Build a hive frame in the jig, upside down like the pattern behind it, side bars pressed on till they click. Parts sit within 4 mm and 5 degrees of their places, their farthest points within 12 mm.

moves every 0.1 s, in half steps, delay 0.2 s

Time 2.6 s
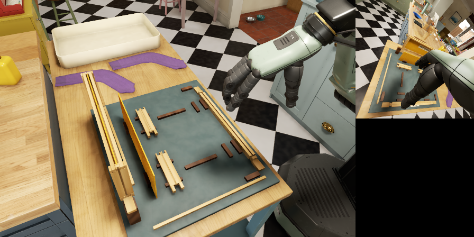C548 R548592347500600500400500495115t519487648i527625649m505626650r484626645e624605372

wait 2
Ri501500500m501500500r500488501
Ri502500500m502500500r500451492
Ri503500500m502500500r502430465
Rm502500500r503442438
Rr503474446
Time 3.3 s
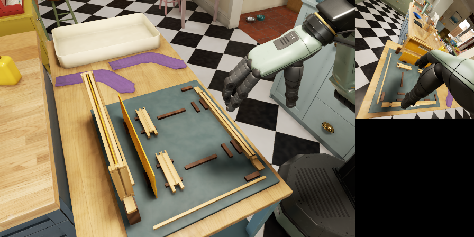C548 R548592347500600500400500495115t519487648i528625649m506626650r484605646e624605372

hold
Rr500500492
hold
B504500500
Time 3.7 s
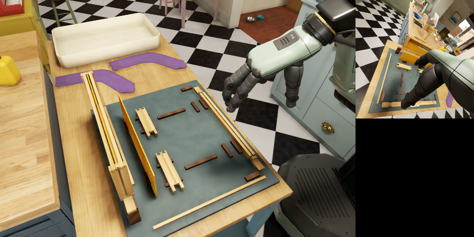C548 R548592347500600500400500495115t519487647i530625649m508626650r486548581e624605372

B516500500
B530500500
B541500500
B546500500
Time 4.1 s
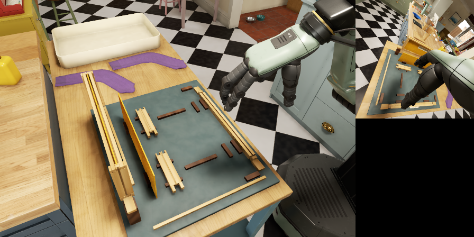C548 R545591347499600500400499495115t519487647i530625649m508626650r486548580e621605372

B546500500
B540500500
B528500500
B514500500
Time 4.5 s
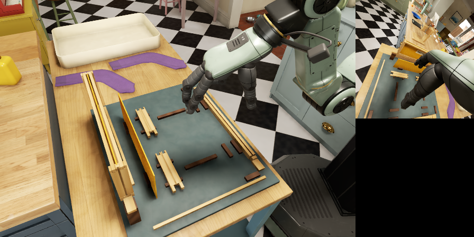C548 R523593345500600500400500495115t519487647i530625649m508626650r486548580e602605371

hold
hold
hold
hold
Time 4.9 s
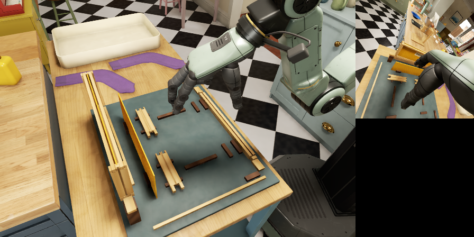C548 R518593345500600500400500495115t519487647i530625649m508626650r486548580e594605370

hold
hold
hold
hold
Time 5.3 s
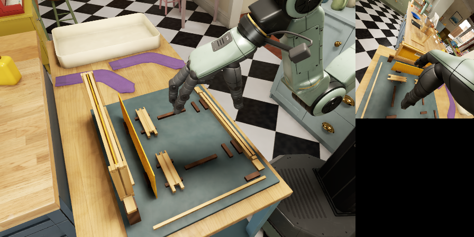C548 R518593345500600500400500495115t519487647i530625649m508626650r486548580e595605370

hold
R503512512500494500500t500501500i500498501m500499500
R511524523500488500500t500504501i500493501m500496500
R518534536500484500500t500507501i500490501m500493500
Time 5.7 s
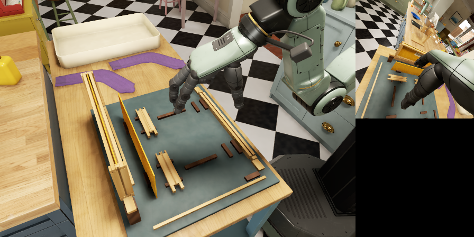C548 R518593345500600500400500494115t519487647i530625649m508626650r486548580e594605370

R523542546500482500500t500509501i500490500m500490500
R526554553500480500500t500510500i500491499m500489500
R529560559500480498500t500510500i500490500m500489500
R529562561500482498500t500510500i500490500m500490500
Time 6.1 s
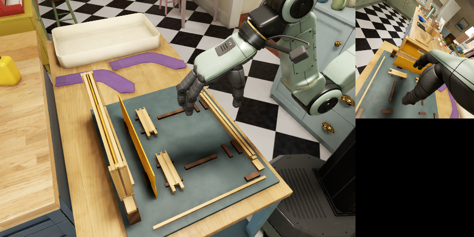C548 R523601354499600500402499482099t520496649i530613650m508616650r486548580e599612378

R531562561500484500500t500511500i500489500m500490500
R531562561500486500500t500511500i500489500m500489500
R531564561500488498500t500511500i500489500m500489500
R529564559500490498500t500510500i500490500m500489500
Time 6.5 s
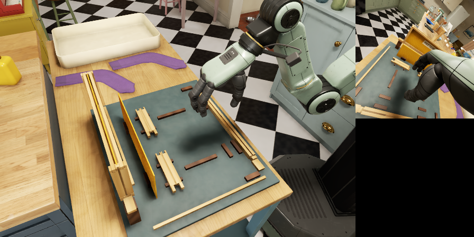C548 R529615367499600500405499468072t520509649i530599650m508603650r486548580e609623389

R529564559500490500500t500510500m500489500
R528564557500492500500t500509500i500495500m500494500
R528562555500494500500t500508500i500495500m500495500
R526558549500496500500t500503500m500496500
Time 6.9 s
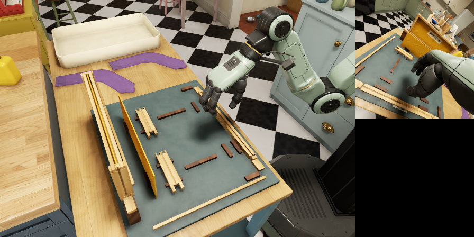C548 R536629381500600500408499461047t520522649i530588650m508588650r486548580e621632398

R521554542t500499500i500499500m500499500
R516546532502498498500t500506499i500496499m500496499r500500498
R513538527t500501500i501500500m500499500r500500499
R508530517500498500500t500504500i500498500m500498500
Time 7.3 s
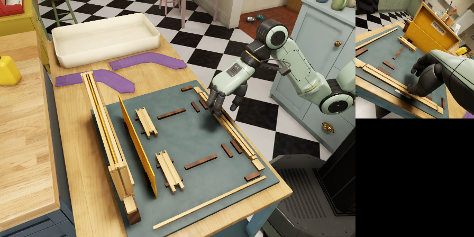C548 R541640390500600499409499458038t520527649i530584650m508585650r486548580e633637403

R505524510t500499500i500502500m500501500r500500501
R502512504
hold
hold
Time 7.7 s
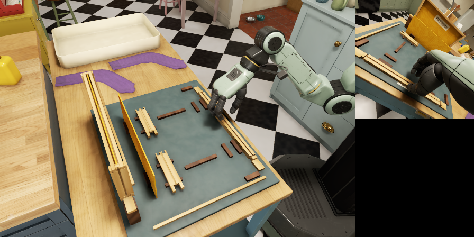C548 R543647394500600499410500457034t520530649i530582650m508583650r487548579e639638404

hold
R500514500
R500530500
R502536500
R502534500
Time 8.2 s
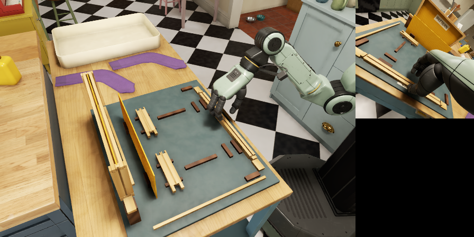C548 R543649394500600500410500457036t520529648i531584650m508584649r486548580e639639404

R500528500
R500520500
R500510500
hold
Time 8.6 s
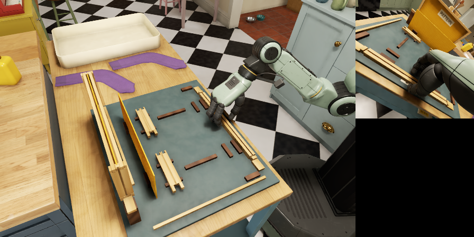C548 R543656394500600500410500457036t520529648i531584650m508584649r486548580e643640403

R500500500
hold
Rt500501500i500499500m500499500
Rt500504500i500496500m500496500
hold
Rt500504500i500496500m500496500
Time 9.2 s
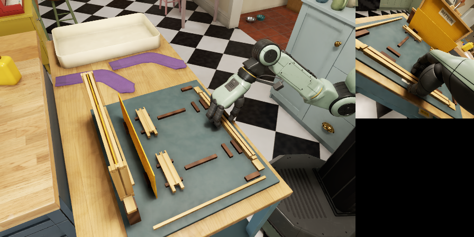C548 R543658394500600500410500457035t520529648i531583650m508583649r486548580e644640403

Rt500503500i500496500m500496500
Rt500503500i500496500m500496500
Rt500503500i500496500m500496500
Rt500503500i500496500m500496500
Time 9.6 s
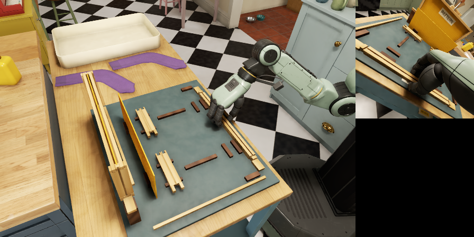C548 R543658394500600500410500457024t520534648i531578650m508578649r486548580e644640403

Rt499504500i500496500m500496500
Rt499500500i500501500m501500500
Rt501509498i499497499m500497499r500500498
Rt502517495i499493498m500493497r500500496
R500498500t502522493i499490497m499490496
R500486500r500500496
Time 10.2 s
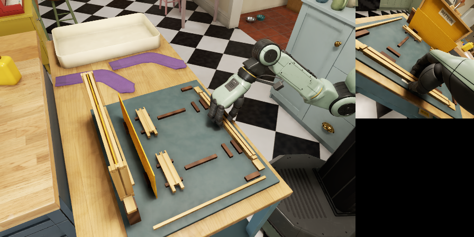C548 R543658394500600500410500457020t519536649i531575650m508575650r486548580e644640403

R500474500t502521493i498488496m499489495r500500497
R500468500r500500497
R500470500r500501497
R500480500r500501497
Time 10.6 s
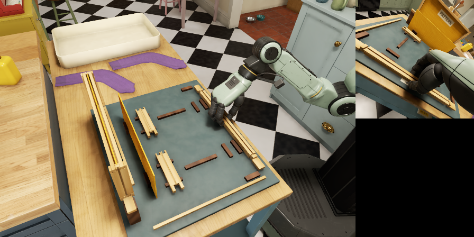C548 R543655394500600500410500457016t520538648i531574650m508574650r487548574e643640403

hold
Rr500501497
hold
Rr500497500
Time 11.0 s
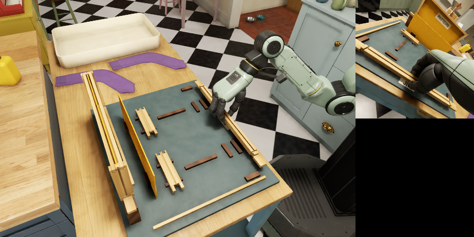C548 R543651394500600500410500457016t520538648i530574650m508574649r486549571e641639404

Rr500497501
hold
Rr500498501
hold
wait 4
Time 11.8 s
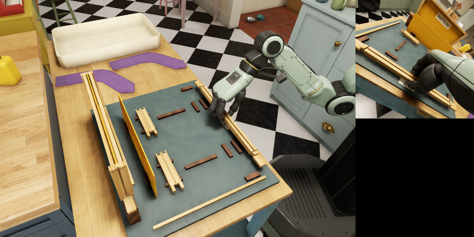C548 R543651394500600500410500457016t520538648i530574650m508574649r487545571e640639404

hold
R487500495498500504500
R475500491495500509500
R473498489493500513500
R475496491492500515500
R481498492492500515500
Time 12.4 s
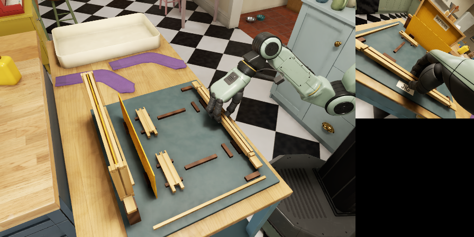C548 R540651393497600498410496457016t520538648i530574650m508574649r487545571e640639404

R487500495492500515500
R494506497493500513500
R496510498495500511500
R498512500497500506500
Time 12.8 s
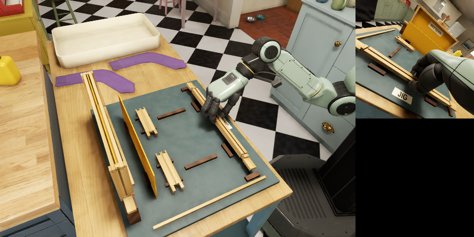C548 R535650391485598491411483458016t520538648i530574650m508574649r487545571e643640404

R500510500496500504500
R500506500
R500502500
hold
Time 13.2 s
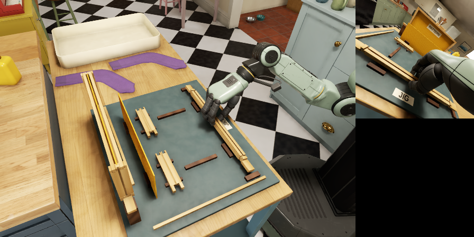C548 R534653391481597489412478458016t520538648i530574650m508574649r487545571e647641404

hold
R502504500
R502510500500498500500
R502510500
R500508500
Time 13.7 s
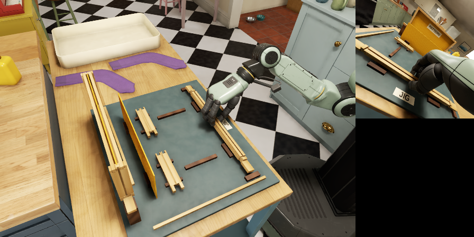C548 R534653391480597489412477458016t520538648i530574650m508574649r487545571e647641403

R502506502
R504502502
R504500502502500498500
R502502500503500494500
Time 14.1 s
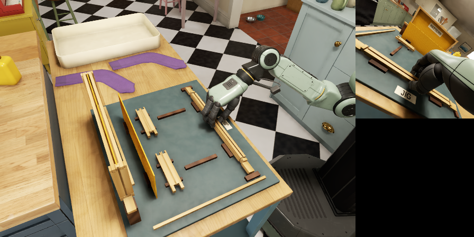C548 R535656391480597489412477457016t520538648i530574650m508574649r487545571e648641403

R498504498507500487500
R496506498508500481500
R494508497508500479500
R494508497508500483500
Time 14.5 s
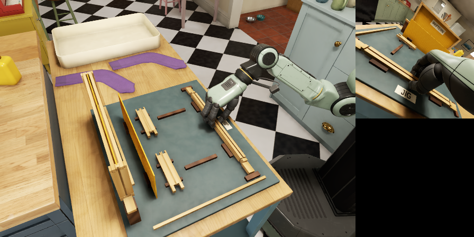C548 R535656391487599492411485457016t520539648i530574650m508574649r487545571e646640403

R496506498507500489500
R498504498503500494500
hold
hold
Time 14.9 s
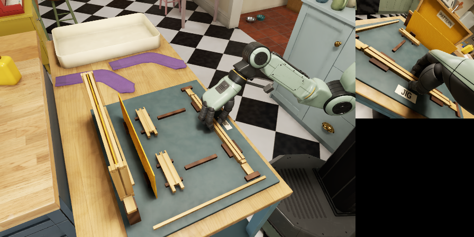C548 R534658390497600497410496456016t520538648i530574650m508574649r487545571e638638403

hold
Rt501511497i499494498m500495498
Rt500499500i500499500m500499500
Ri500501500m500501500
hold
Rt500500499i500501500m500501500
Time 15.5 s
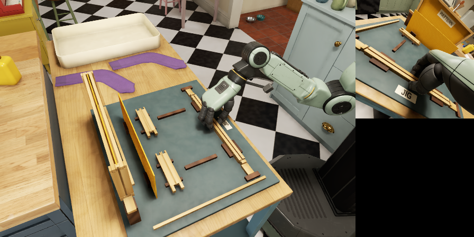C548 R534658390499600497410497456019t520537648i530575650m508574650r487545571e637638403

Rt500499500i500501500m500501500
Rt500496500i500505500m500505500
Rt500491500i500509500m500509500r500501504
Rt500490500i500510500m500510500r500501505
Rr500502507
Rr500502505
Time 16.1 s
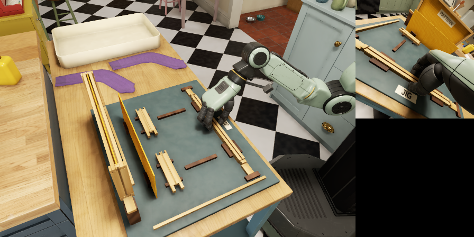C548 R534658390499600497410497456026t520534648i530579650m508579650r487545571e637638403

hold
R500492500
R500478500
R498466500r500500501
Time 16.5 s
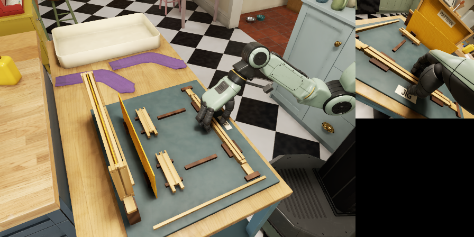C548 R534658390499600497410497456043t520525648i530587650m508587650r487548579e637638403

R500460500
R500468500
hold
R500498500
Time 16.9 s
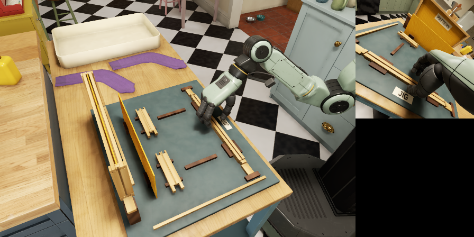C548 R534651390498600497410497456043t520525648i530587650m508587650r487548580e635637403

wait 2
Rt500499501i500502501
Rt499491502i498511502m499490496
Rt500478502i495525502m498474476
Rt500469500i492529499m499467452
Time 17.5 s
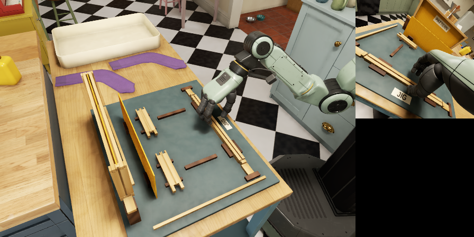C548 R534649390499600497410497456044t520524648i530588650m508587650r486548580e634637404

Rt500472497i493524496m501478453
Rt500484497i494513496
Rm501500487
hold
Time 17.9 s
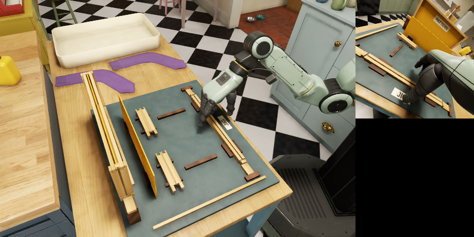C548 R534649390499600497410497456074t519493649i523619650m507552603r486548580e634637404

Rm500501496
hold
R494500497498500498500t500503501i500492502
R483500488494500497500t500506501i500488501
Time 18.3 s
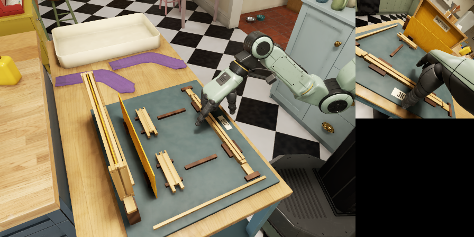C548 R534649390499600497410497456082t519487648i519625648m508553590r486548580e634637404

R467498477489500495500t500509501i500487501
R454496467485500494500t500510500i500489500
R445494460481500492500t500510500i500490500
R437492455477500490500t500511500i500489500
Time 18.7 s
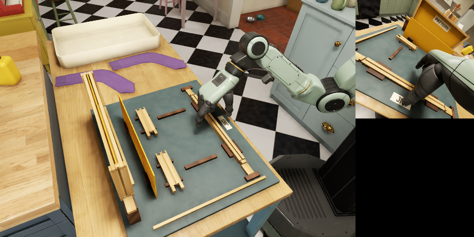C548 R530649388501600492410498456070t519494649i519612650m508553590r486548580e629635404

R430490449473500491500t500511500i500490500
R428488450473500491500t500511500i500490500
R430488449473502491500t500511500i500490500
R432490451473502491500t500510500i500495500
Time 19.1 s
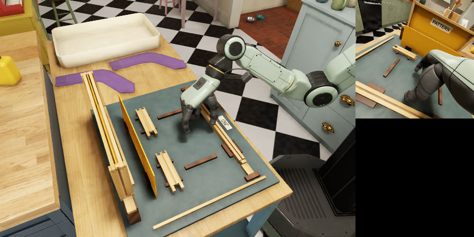C548 R517648377509597476410497456050t519507649i519599650m508553590r486548580e616628404

R437494455475500491500t500510500i500495500
R443496458477500492500t501500500
R452502465481502494500t501506499i501488498m500500498r500501498
R461506472485502496500t500501500i500498500m500500501r500501500
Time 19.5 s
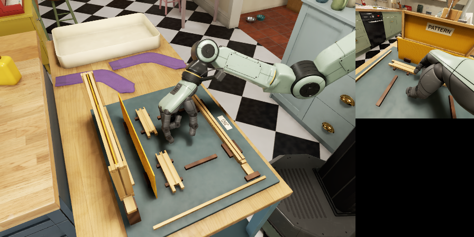C548 R502646365517589457410497457032t519520649i520591650m508553589r486548580e601618403

R470510479490502499500t499504500m500500501
R481514488494502501500t500506500i500496500m501500500r500499500
R489514493t500501500i500501500m500501500r500499500
Rt499500500m500500501
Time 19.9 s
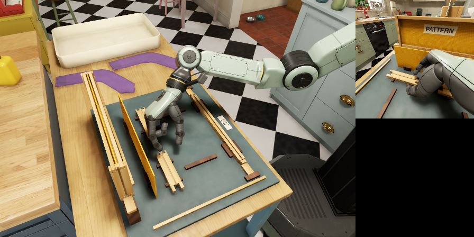C548 R494646359521583448410496457026t520523649i520585650m508552589r486549579e593610403

Rt499499500i499504500m500500501
hold
hold
R494512499
